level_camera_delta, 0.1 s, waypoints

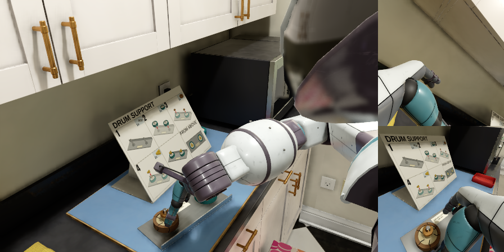R -58 565 664, -41 91 11, 26 0 97, 69, tips 22 -3 153, 21 119 154, 9 54 93. L -375 435 367, 25 22 94, 92 25 -30, 119, tips 21 13 152, 30 -130 154, 6 -130 154. Camera 1591, -2 44 90, 100 4 0

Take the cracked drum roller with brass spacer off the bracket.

R480513511500499500492t500505500i500493500m500500500 L500501500
